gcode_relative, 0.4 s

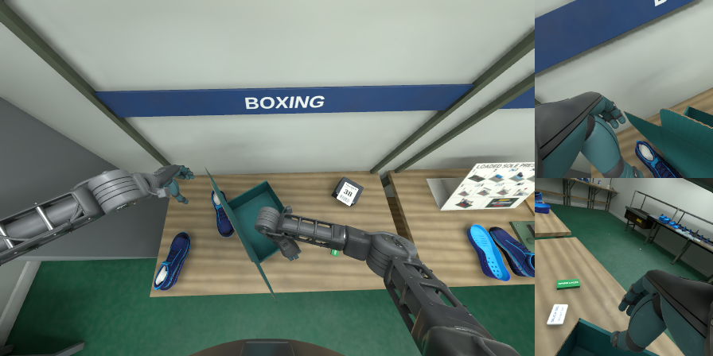R 277 -101 192, 14 -18 -97, -86 -51 -3, 34, tips 15 23 124, 21 71 125, 4 72 125, -12 72 122. L 431 266 424, -11 -21 -97, -99 -5 12, 76, tips 15 -1 124, 21 -92 125, 4 -92 125, -12 -93 122. Base. Head 0 66. Camera 220 0 977, 41 0 -91, 0 -100 0

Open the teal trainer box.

T1 G91 G1 X0.3 Y4.4 Z-1.1 A-1.5 B0.4 C0.3 S33.8
T2 G91 G1 X-24.2 Y68.3 Z-59.7 A0.0 B-7.5 C-6.9 S75.9
